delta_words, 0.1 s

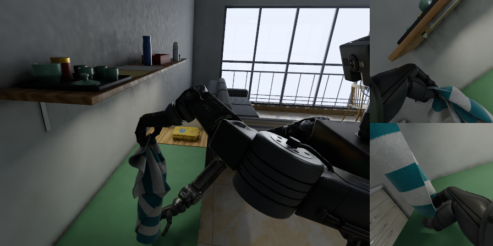R -84 657 582, -19 42 -89, -98 0 21, 26, tips 12 20 105, 18 59 105, 3 58 105, -10 59 102, -23 61 92. L -113 263 550, -37 93 3, 93 37 -7, 0, tips 11 -30 105, 18 -42 105, 2 -43 107, -10 -39 103, -23 -40 92. Base. Camera 1500, 1 35 94, 100 -2 0

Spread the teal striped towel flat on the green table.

R right 2 down 1 near 12 tipaway 0 close 1t500501499i500500500m500500500r500500500l500500500 L right 0 tipaway 0 close 1t510454469i496526484m502517490r500500500l500500500 B500500500
